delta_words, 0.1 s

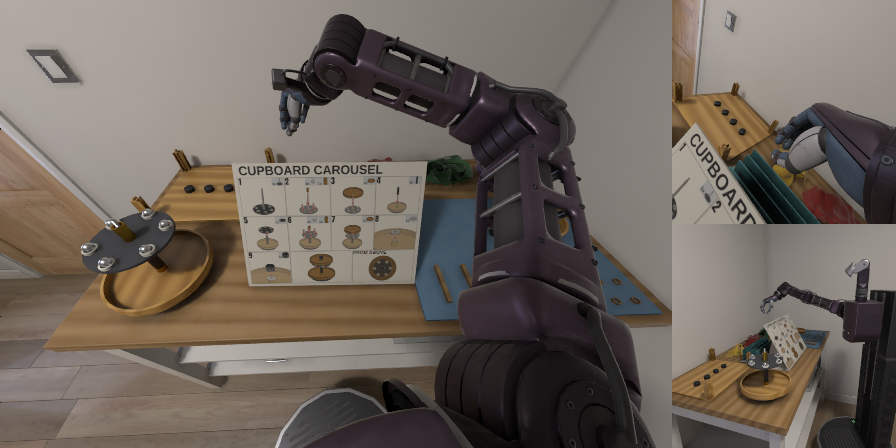R -99 207 464, -32 94 9, -40 -22 89, 9, tips 13 30 103, 18 51 105, 3 52 105, -11 55 102, -23 56 92. Base. Head -26 47. Camera 527, 0 73 68, 100 0 0

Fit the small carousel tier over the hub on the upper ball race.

R right 55 down 6 away 24 tipaway 1 cw 7 open 8t499494501i500503501m500502500r500501500l500500500 B500500500
